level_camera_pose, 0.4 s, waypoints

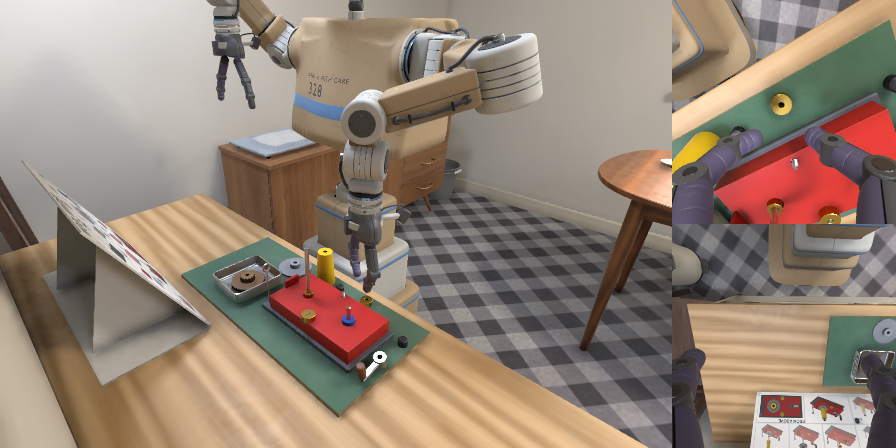R -251 184 1021, 0 100 0, 68 0 -73, 126, tips 0 -74 146, 0 74 147. L 49 445 624, 0 100 0, 31 0 -95, 35, tips 0 26 146, 0 -26 147. Base. Camera 522, 0 47 88, 100 0 0
R437546505500600500568500427126t500500500i500500500 L512611406500600500531500405035t500500500i500500500 B500500500

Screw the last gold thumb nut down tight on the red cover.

L515613409500600500549500413035t500501500
